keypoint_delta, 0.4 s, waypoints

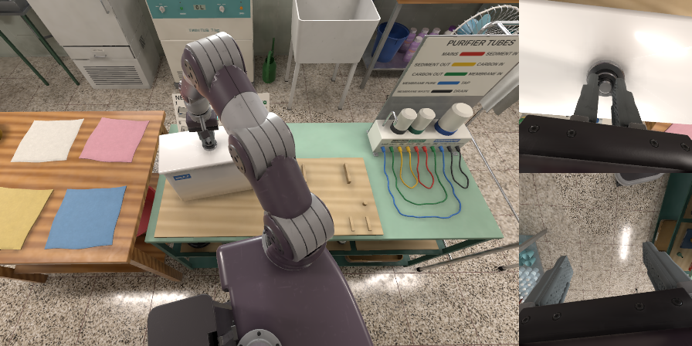R 418 550 -280, 0 100 0, -24 0 97, 94. L -181 690 539, 0 100 1, -99 0 -10, 21. Base. Head 76 60. Camera 1001, 0 86 50, 100 0 0

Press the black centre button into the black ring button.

R500500500500500500500500500 L501489499494501500505501501 B500500500
